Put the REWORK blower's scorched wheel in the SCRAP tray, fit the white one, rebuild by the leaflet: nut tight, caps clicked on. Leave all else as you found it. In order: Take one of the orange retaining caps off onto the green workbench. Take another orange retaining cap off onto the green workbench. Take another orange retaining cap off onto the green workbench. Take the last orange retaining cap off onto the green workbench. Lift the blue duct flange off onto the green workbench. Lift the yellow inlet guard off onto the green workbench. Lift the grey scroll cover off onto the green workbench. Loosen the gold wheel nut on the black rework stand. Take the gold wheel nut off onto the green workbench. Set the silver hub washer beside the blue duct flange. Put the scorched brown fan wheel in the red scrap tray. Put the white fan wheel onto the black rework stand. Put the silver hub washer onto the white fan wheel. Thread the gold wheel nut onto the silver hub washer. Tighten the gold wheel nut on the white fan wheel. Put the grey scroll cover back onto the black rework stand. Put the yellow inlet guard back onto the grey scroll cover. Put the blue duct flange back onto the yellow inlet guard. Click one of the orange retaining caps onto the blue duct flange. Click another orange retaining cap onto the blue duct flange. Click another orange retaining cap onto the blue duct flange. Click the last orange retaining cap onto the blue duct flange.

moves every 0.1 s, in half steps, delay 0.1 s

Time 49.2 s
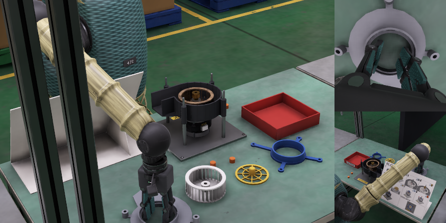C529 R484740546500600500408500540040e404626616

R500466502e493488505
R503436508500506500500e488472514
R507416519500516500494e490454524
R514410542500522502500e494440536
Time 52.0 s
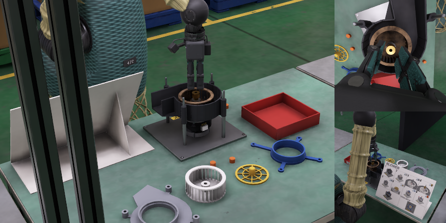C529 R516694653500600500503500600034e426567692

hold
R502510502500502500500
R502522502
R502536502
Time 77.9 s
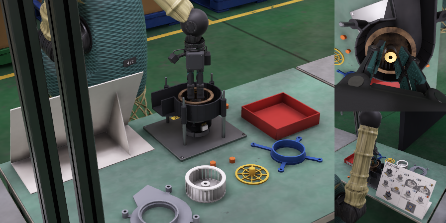C529 R515703653500600500502500600034e428570684

hold
hold
hold
R500500500500474500500e485506472
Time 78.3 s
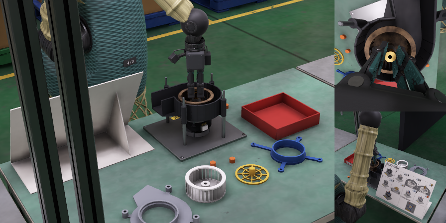C529 R516703653500600500503500600022e428570684

R500500500500432500500
R500500500502404500500e455528417
R498500500502396500500e451538405
R498500500502394500500e453542405
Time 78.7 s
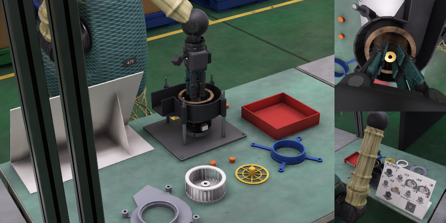C529 R516703653500600500452500588022e420575669

R498500500502394500500e459548410
R498500502502396502500e462552413
R498500502502394502500
R498500502502394502500e470556422
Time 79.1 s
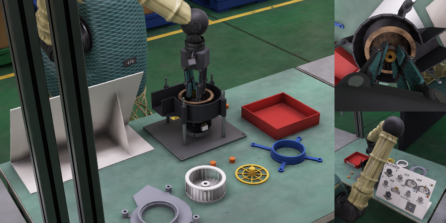C529 R516703653500600499404500527022e412585651

R498500502502394502500
R498500500502394502500e478560433
R498500502502394502500
R498500500502394502500e484558442
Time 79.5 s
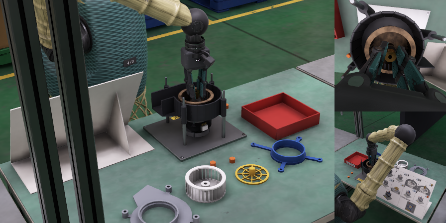C529 R516703653501600499413500450022e407597637

R496500501502394502500
R496500501502394502500e490554453
R496500501500394502500e492554457
R496500501500394502500
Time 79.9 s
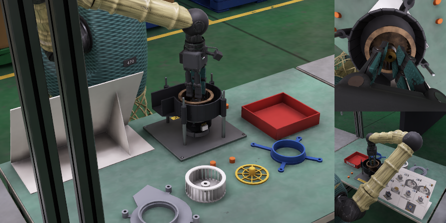C529 R516703653500600500466500406022e405605629

R496500501500396502500e494550465
R498500500500394502500
R498498500502394502500e497548470
R498498500500394502500
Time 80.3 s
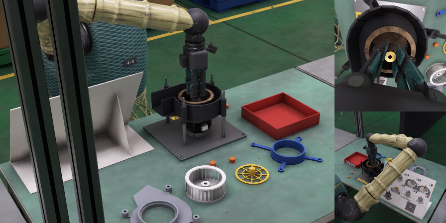C529 R516703653500600499543499410022e404616622

R498498498500394502500e497544474
R498498498502394502500
R498498498502394502500e498540478
R498498500500394500500
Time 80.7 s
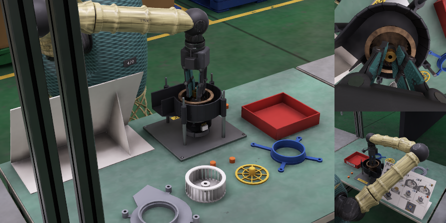C529 R515703653500600500597500477022e403627615

R498498500500396500500e498538480
R498498500500396500500
R498498498500394500500e501538484
R498498500500394500500
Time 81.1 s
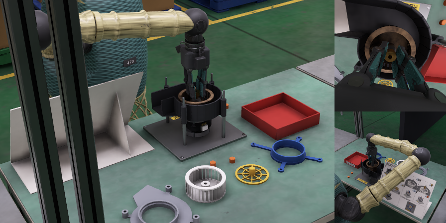C529 R515702653500600500585500553022e403635611

R498498500502394500500e500534486
R498498500500394500500e504534487
R498498500500394500500
R500496500502418502500e503524491
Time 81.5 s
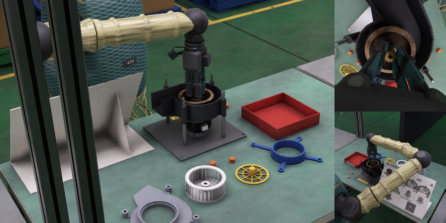C529 R515702652501600500520500598022e403641609

R500494500500462502500
R500494500
R498496502500498500500
R500498502
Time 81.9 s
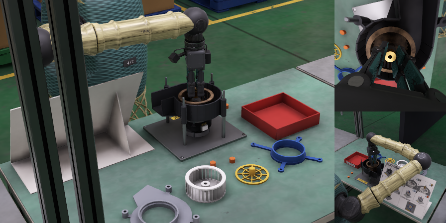C529 R515701652500600500494500600022e404643608

hold
hold
R500486502
R501470504500502500500
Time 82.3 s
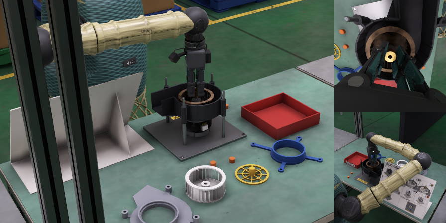C529 R515701652500600500493500600022e404642609

R500450510500512500500
R498442525500522500500e504468513
R500458555500528500500e517468515
R502486581500530500500e532466519
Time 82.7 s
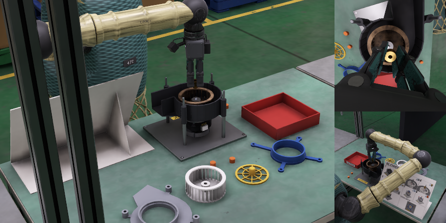C529 R515691656501600500504500600022e405636611

R509512596498530500500e544468519
R516530601500530500500e558474520
R522544598502530502500e569482520
R529550592502532500500e578486525
